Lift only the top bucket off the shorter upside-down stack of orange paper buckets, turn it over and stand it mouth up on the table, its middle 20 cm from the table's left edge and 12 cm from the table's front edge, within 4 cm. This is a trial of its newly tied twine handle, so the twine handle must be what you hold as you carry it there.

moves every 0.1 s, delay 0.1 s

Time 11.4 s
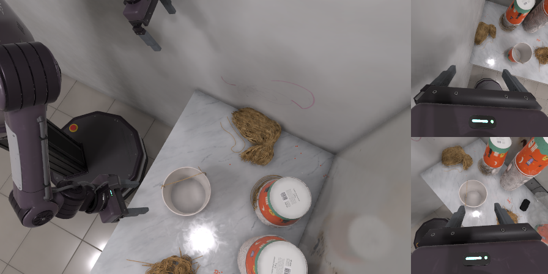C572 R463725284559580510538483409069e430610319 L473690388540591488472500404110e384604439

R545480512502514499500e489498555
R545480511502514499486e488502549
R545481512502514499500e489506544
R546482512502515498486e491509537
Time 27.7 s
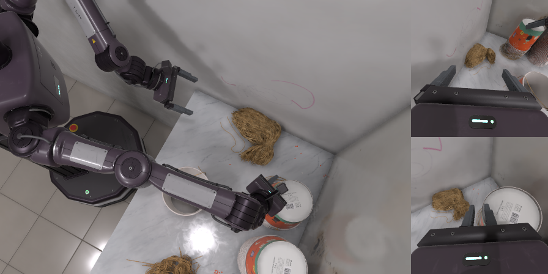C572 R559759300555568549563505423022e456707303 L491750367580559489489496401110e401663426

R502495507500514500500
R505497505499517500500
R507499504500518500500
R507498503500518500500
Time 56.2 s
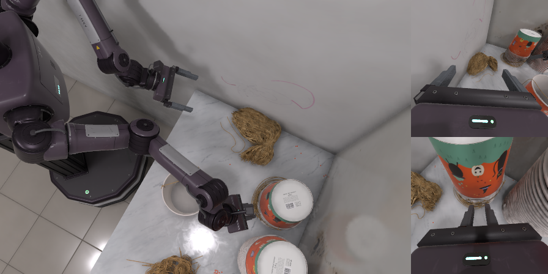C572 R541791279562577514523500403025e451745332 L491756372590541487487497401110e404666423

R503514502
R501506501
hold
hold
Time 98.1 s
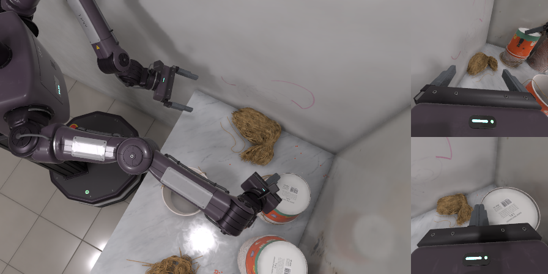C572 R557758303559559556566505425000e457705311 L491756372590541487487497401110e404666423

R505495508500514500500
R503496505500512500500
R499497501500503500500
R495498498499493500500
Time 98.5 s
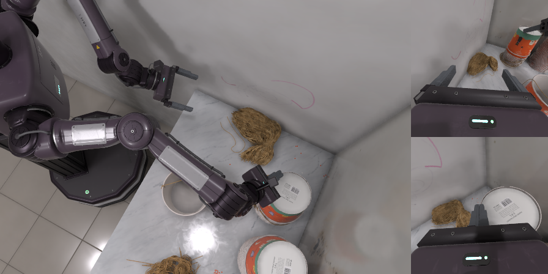C572 R559756305568558544551505414000e456701322 L491756373590541487487497401110e404666423

R492499495500487500500
R492498496500486500500
R497496500500497500500
R502496506500511500500
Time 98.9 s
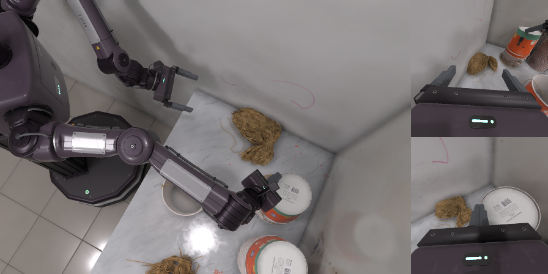C572 R557756303560559554564505424000e457704311 L491756372590541487487497401110e404666423

R506495510499518499500
R506496507499517499500
R499497500500503500500
R492498495500488500500
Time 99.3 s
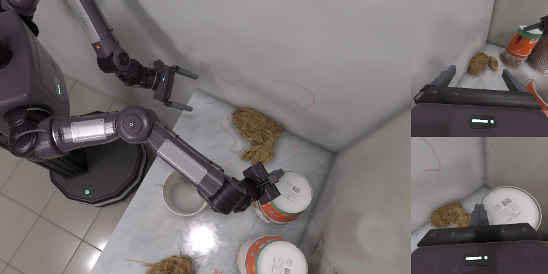C572 R560755306570559540547504412000e456700325 L491756373590541487487497401110e404666423

R490498491500482500500
R490498494500482500500
R495496501500495500500
R502496507500511500500
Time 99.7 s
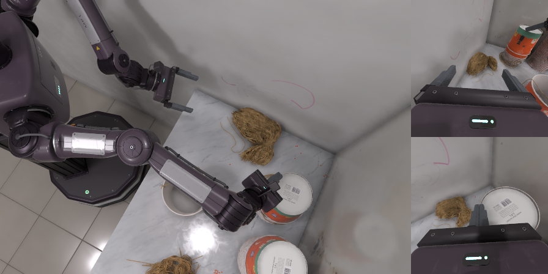C572 R557755302559559555565505425000e456703310 L491756372590541487487497401110e404666423

R506495510500518500500 L498499504
R507496508499519500500e496487541
R501497501499506500500e498495510
R493497496500490500500
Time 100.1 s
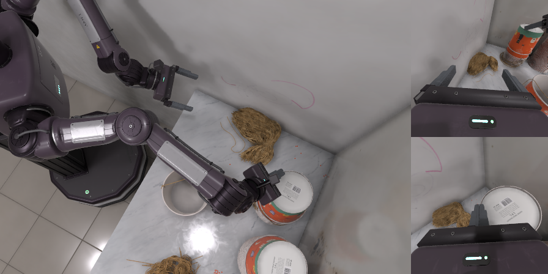C572 R560753306570559541548504412000e456698325 L491756373590541487487497401110e404666423

R490499492501483500500
R490498494501482500500 L499499499
R491497498500488500500
R494497501499495499500
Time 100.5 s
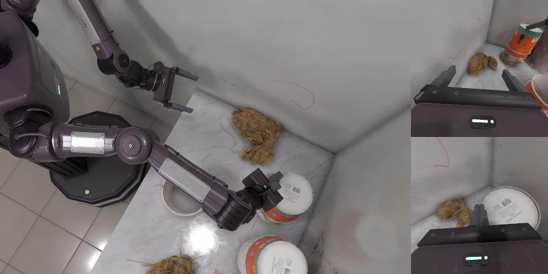C572 R557753303559559556566506425000e456703307 L491756372590541487487497401110e404666423

hold
R497498502500500500500
hold
hold
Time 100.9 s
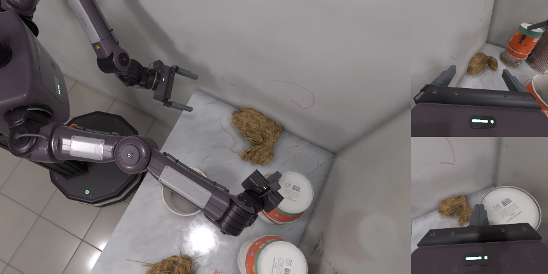C572 R556752303558559557567505426000e456703306 L491756373590541487487497401110e404666423

hold
hold
R502497505500508500500
R506496506500516500500
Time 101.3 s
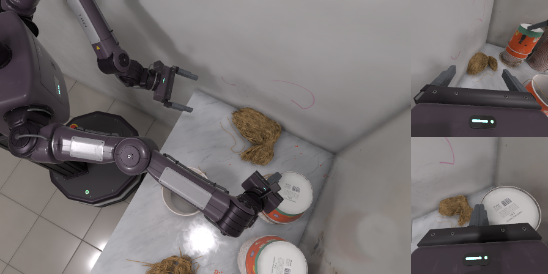C572 R557753303559559556566505425000e456702310 L491756372590541487487497401110e404666423

R507495508499519499500
R506496506499517499500
R499496501500503500500
R492497495500488500500
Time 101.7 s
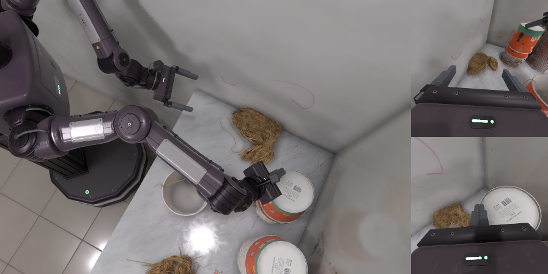C572 R560751306570559540547505412000e455698325 L491756373590541487487497401110e404666423

R489497492500482500500
R489497494500482500500
R495495500500494500500
R501495506500509500500
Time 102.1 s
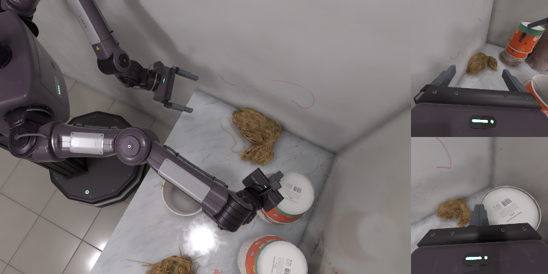C572 R557750302559559555565505425000e456701309 L491756372590541487487497401110e404666423

R506495511500517500500
R507495508500519500500
R502497502500509500500
R494497496500493500500
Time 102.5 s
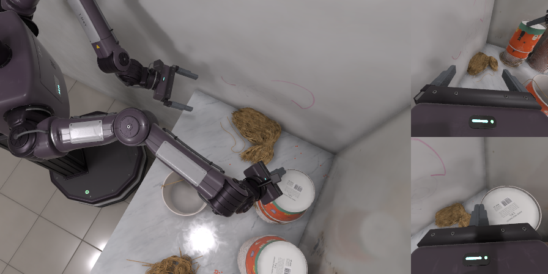C572 R560749307570559541547505412000e455697325 L491756373590541487487497401110e404666423

R490497492500484500500
R490497493500481500500
R492496498499488499500
R498495504499503499500
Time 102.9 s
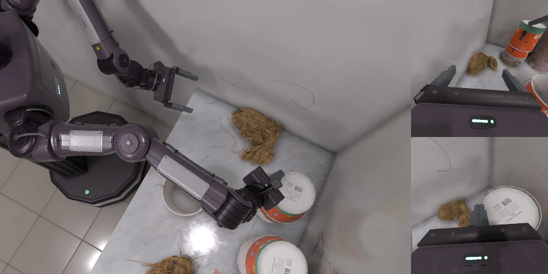C572 R557748302559559555565505424000e456700308 L491756372590541487487497401110e404666423

R505494510500515500500
R507495509500519500500
R505496504500515500500
R497497498500500500500
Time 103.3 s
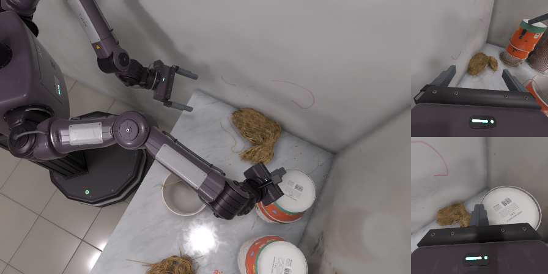C572 R560746306569559542549505413000e455696326 L491756373590541487487497401110e404666423

R492497495500487500500
R491497494500486500500
R493496497500490500500
R495496502
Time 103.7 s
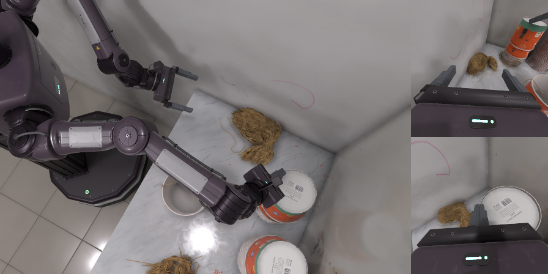C572 R558745303562559552561505421000e456698312 L491756371590541487487497401110e404666423

hold
hold
hold
hold
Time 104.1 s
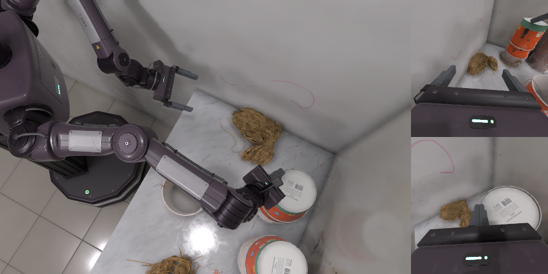C572 R557745304561559552562505422000e456698312 L491756373590541487487497401110e404666423

hold
R497499500
hold
R497499501
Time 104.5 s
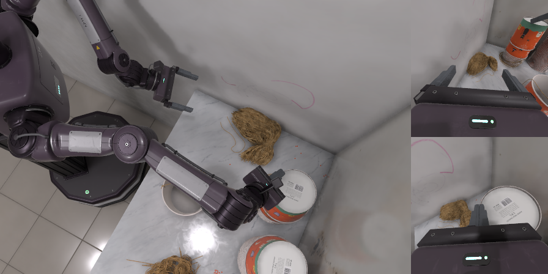C572 R557745304561559552562505422000e456698312 L491756372590541487487497401110e404666423

hold
hold
R499489502500502499500
R501479502500505499500
R502470504500509500500
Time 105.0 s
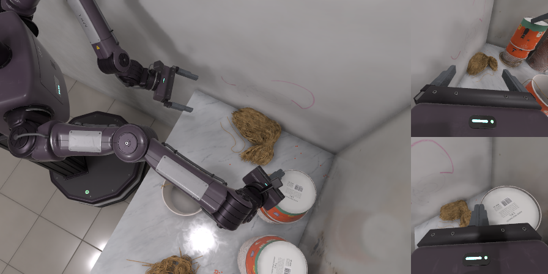C572 R558742304563558551560505420000e455695315 L491756372590541487487497401110e404666423

R503465505500513500500
R505462505499515500500
R506464504500517500500
R506468502501518500500
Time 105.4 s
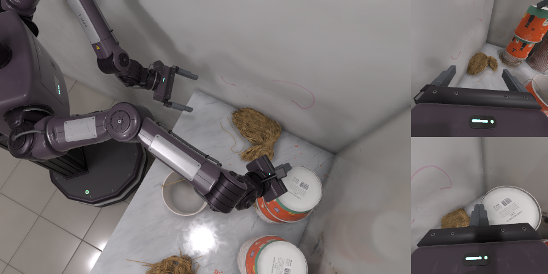C572 R560727305572559537543505410000e451687328 L491756372590541487487497401110e404666423

R505472500501518500500e492488520
R503477498502518500500e491490518
R500481497503518500500
R497484495504517500500
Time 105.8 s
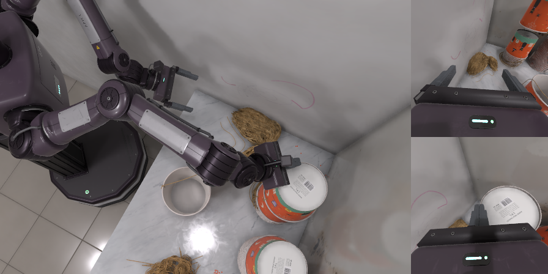C572 R563716305579558518516508402000e447682337 L491756372590541487487497401110e404666423

R493485493505516500500
R490487491507516500500
R488488489508516500500
R486490487508516500500
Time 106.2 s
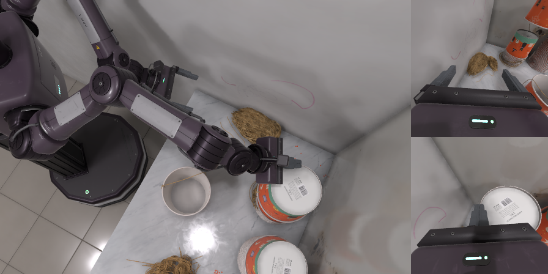C572 R560710301582558503491518402000e443679343 L491756372590541487487497401110e404666423

R484492486508516499500
R483495485509515498500
R482496484510514498500
R481499483510514497500
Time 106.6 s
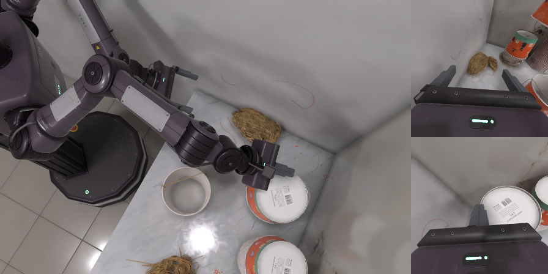C572 R553708294582557491468532411000e439676348 L491756372590541487487497401110e404666423

R480502483511513497500
R479505483512513497500
R478507482512512496500
R476510481512512496500
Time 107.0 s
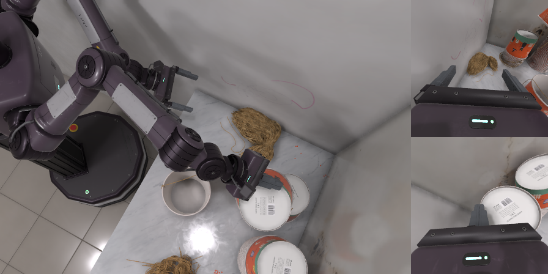C572 R545710286582555485453549426000e436675351 L491756372590541487487497401110e404666423

R476511481512511496500
R477512483512510496500
R479513485511508496500
R482513488509506497500
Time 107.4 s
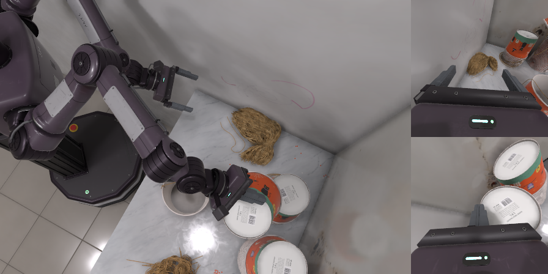C572 R535715277583553481446564445000e434673351 L491756372590541487487497401110e404666423

R486511490507505498500
R491505495504503499500
R496500499
hold
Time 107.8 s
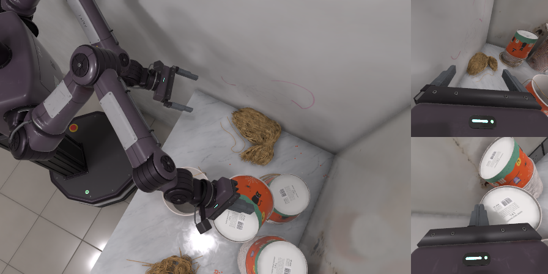C572 R531719274583553481445570454000e434672350 L491756372590541487487497401110e404666423

hold
hold
hold
R499499501
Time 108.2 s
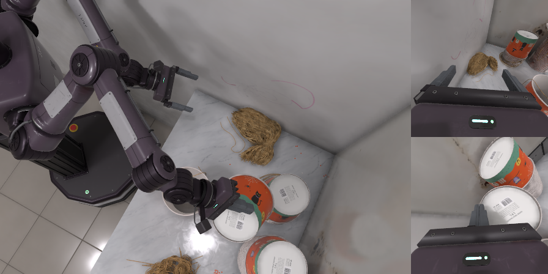C572 R531719274583553481445570454000e434672350 L491756372590541487487497401110e404666423

hold
R499498502
hold
R498498501500500499500
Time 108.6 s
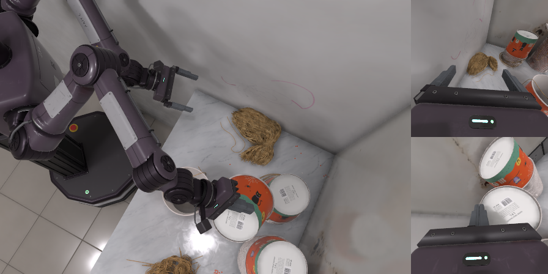C572 R531719274583553481445570454000e434673351 L491756372590541487487497401110e404666423

hold
hold
hold
hold
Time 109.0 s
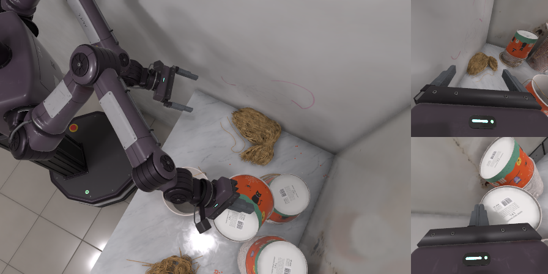C572 R531719274583552481446570454000e434673351 L491756372590541487487497401110e404666423

hold
hold
hold
hold
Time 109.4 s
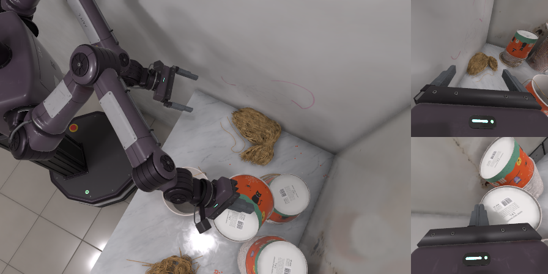C572 R531719274583552481446570454000e434673351 L491756372590541487487497401110e404666423

hold
hold
hold
hold
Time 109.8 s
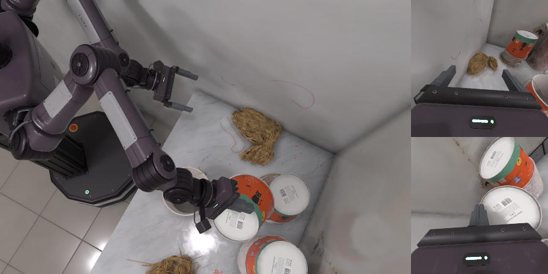C572 R531719274583552481446570454000e434673351 L491756372590541487487497401110e404666423

hold
hold
hold
hold
